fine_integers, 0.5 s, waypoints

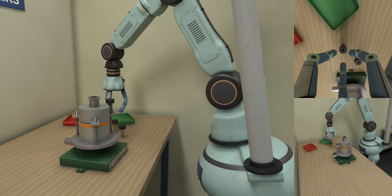R 419 -107 100, 0 0 -100, -84 54 0, 37, tips 0 -27 147, 23 13 147, -23 14 147. Base. Camera 26 799 356, 25 -95 -20, -97 -26 0
41858,-10695,10024,15071,-27561,-25,3736,0,-2693,14704,2291,1297,14654,-2305,1364,14697,0,0,0

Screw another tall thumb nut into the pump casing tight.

41899,-10655,4808,15075,-27559,-15,3730,0,-2690,14708,2243,1307,14646,-2236,1321,14692,-5,19,5
